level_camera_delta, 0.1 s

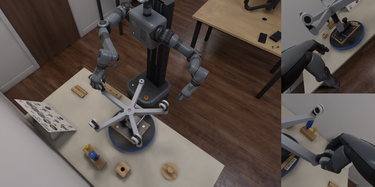R -281 1089 761, 1 100 1, -60 2 -80, 37, tips 16 20 124, 26 73 125, 6 73 125, -15 73 121. L 301 1191 727, 1 100 0, 75 -1 66, 96, tips 17 11 122, 29 -103 124, 6 -105 125, -13 -41 67. Base. Camera 1516, -1 84 54, 100 1 0

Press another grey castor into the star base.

R500504499500500500485t507551476i497469488m500483495r501492498 L500501499500500500500t500501500i500498500m500500500r500500500
